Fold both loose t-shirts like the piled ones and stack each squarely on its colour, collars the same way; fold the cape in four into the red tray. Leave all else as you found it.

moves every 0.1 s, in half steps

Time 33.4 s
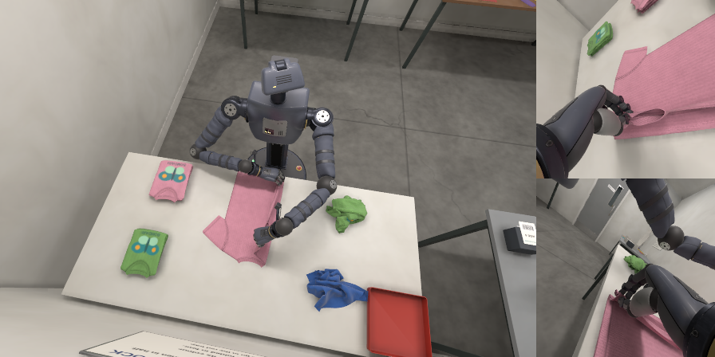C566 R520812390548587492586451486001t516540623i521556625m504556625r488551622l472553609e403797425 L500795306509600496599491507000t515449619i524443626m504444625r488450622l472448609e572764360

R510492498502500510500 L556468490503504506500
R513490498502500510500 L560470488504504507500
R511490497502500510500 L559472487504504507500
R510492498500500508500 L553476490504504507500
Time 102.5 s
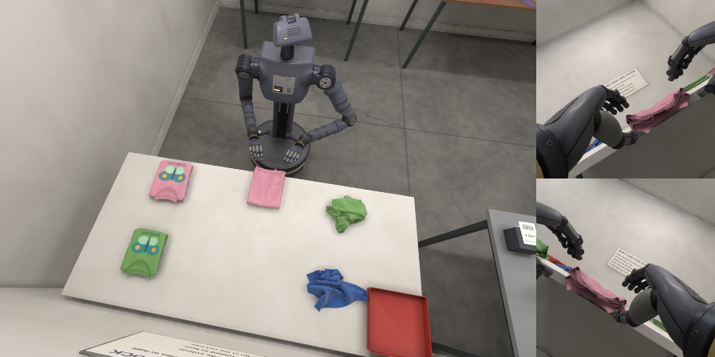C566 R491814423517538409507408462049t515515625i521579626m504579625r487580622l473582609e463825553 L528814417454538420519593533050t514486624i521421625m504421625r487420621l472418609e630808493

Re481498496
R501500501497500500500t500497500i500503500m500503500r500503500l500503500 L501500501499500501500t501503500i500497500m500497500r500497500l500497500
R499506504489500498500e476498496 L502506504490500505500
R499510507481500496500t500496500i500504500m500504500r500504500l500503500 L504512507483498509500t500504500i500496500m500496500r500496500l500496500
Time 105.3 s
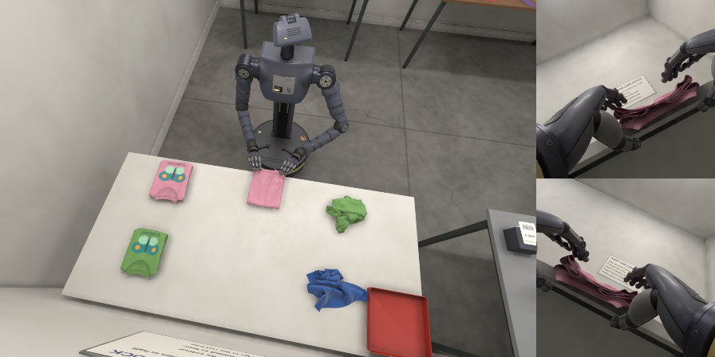C566 R490819407518521404504402479076t515501625i521592626m504592625r487593622l472594607e457827533 L523819401452521415511598518075t515498624i521408625m504408625r487407622l472405607e617813483

hold
Rt500499500i500501500m500499500l501499500 Lt500499500i500502500m500501500r500501500l500501500
Rt501501500r500498500l501498501 Lt500496500i500503500r500503500l500503501
Rt501506500i500498500m500498500 Lt500492501i500505501m500502500l500502501
Rt501500500i500501500m501500500 Lt500497500i500502500m500501500
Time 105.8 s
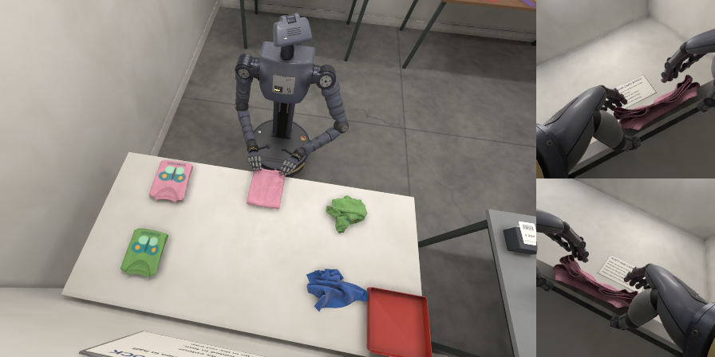C566 R490819407518521404504402479074t515502625i521592626m504591625r487591622l473593608e457827533 L523819401452521415511598518070t515495624i521410625m504409625r487409621l472408608e617813483

Rt500504500i500498500m500498500 Lt500501500i501500500m500501500
Rt500499500i500498500m500499500 Li500499500
Rt500503500i500499500
Rt500507500i500498500m500498500
Rt500500499m500499500r500499500l500499500 Lm500501500r500501500l500501500
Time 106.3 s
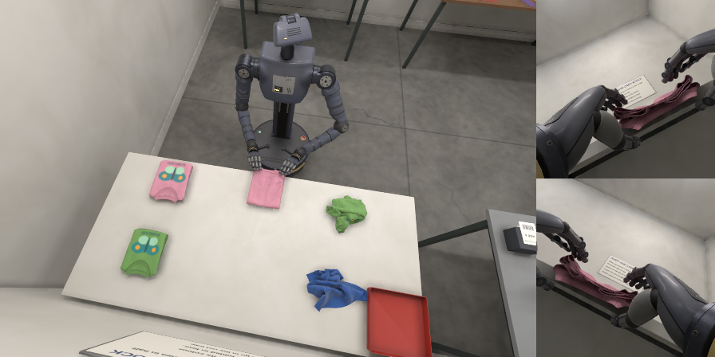C566 R490819407518521404504402479069t515506625i521591626m504590625r487591622l473592608e457827533 L523819401452521415511598518070t515496625i521410626m504410625r487410622l472408608e617813483

Rt500500499i500497500m500498500r500497500l500498501 Lt500498500r500502500l500502501
Rt499500500i500501500 Lt500493500i500503500m500502500
Rt500507500i500498500m500497500 Lt500498500i500500499m500501500
Rt500502501i500501500m500499500l500499500 Lt500494500i500503500m500502500r500503500l500502500
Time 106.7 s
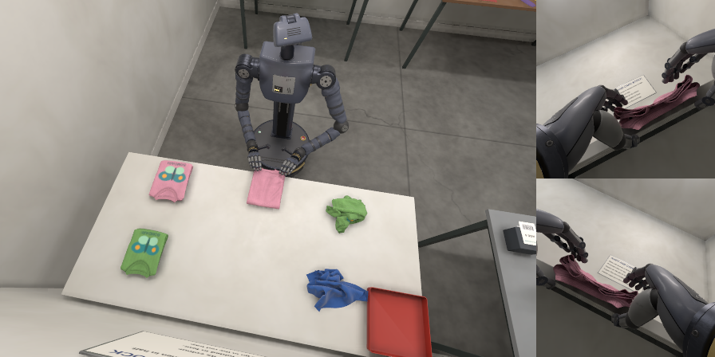C566 R490819407518521404504402479065t515508624i521589626m504588625r487588622l473590609e457827533 L523819401452521415511598518064t515491625i521412625m504411625r487411622l472410609e617813483

Rt500501500i500497500m500497500r500497500l500497500 Lt500501500i501500500m500501500r500503500l500503500
R500498500t500498500i500497500 L500498500t500495500i500503501m500502500
Lt500501500i500503500m500503500
Rt500501500i500501500 Lt500497500i500502500m500501500
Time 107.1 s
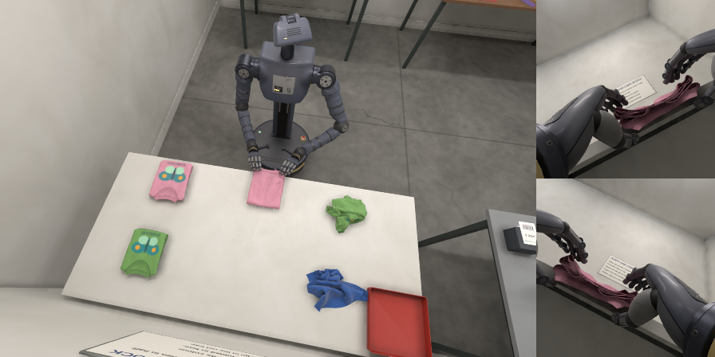C566 R490819407518521404504402479061t515509624i521586626m504585625r487585622l473587609e457827533 L523819401452521415510598518060t515489625i521415626m504414625r487414622l472413609e617813483

Rt500506500i500499500m500498500r500497500l500498500 Lt500499500i500502500m500504500r500503500l500502500
Rt500502500i500497500m500497500 Lt500497500i500500499m500501500
Rt500501500i500497500m500498500 Lt500493500i500503500m500502500
Ri500497500 L500498500t500499500i500501500
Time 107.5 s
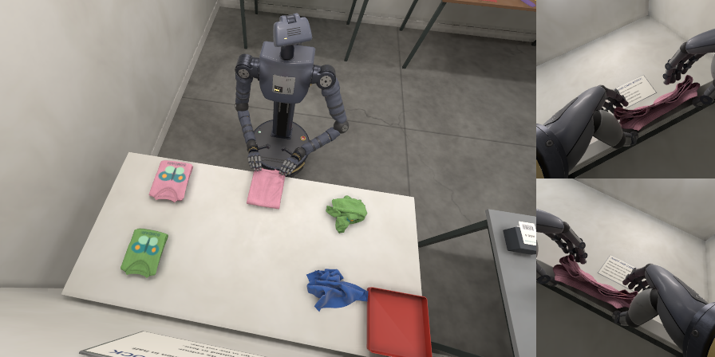C566 R490819407518521404504402479056t515512624i521584626m504583625r487583622l473585609e457827533 L523819401452521415511598518054t515485625i521417625m504416625r487417622l472415609e617813483

Rt500504500i500500499m500499500 Lt500502500i500502500m500502500
Rt500499500i500499500
Rt500499500i500499500
Ri500499500
hold
Rt500501500m500499500r500499500l500498500 Li500501500m500501500r500501500l500502500
R500498500t500503500i500499500r500498500l500497500 Lt500498500i500502500r500506500l500506500
